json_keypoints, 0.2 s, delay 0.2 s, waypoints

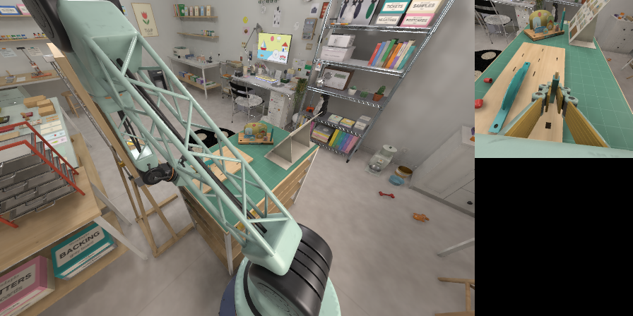R 595 -161 93, 1 -77 -64, -100 -1 0, 13. Camera 40 152 770, 53 -52 -67, -70 -72 0
{"arm": {"points": [593.5, -69.1, 169.8, 611.2, -161.2, 93.0, 578.5, -161.7, 93.0]}}

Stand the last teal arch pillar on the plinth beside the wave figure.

{"arm": {"points": [603.1, -90.1, 204.0, 613.2, -182.2, 127.0, 593.2, -182.2, 127.0]}}
